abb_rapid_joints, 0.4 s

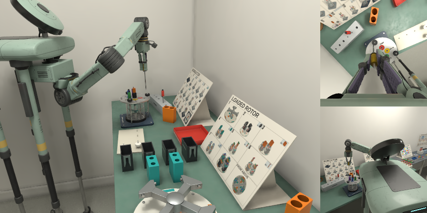R joints 22 121 -66 90 -57 110 92, 595 243 335, 1 1 -100, -18 -98 -1, 13. Torso joints 617. Base. Camera 909 -1120 624, -15 92 -36, 99 15 -3
MoveAbsJ [21.7,121.4,-65.5,90.3,-56.7,110.1,92.1], vmax, fine, tool0;
g_MoveTo 13.2;
Set_torso [616.7];
Set_base [0.0,0.0,0.0];

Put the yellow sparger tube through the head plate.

MoveAbsJ [36.3,122.3,-58.0,104.4,-49.0,107.8,110.5], vmax, fine, tool0;
g_MoveTo 7.7;
Set_base [0.0,-0.1,0.0];
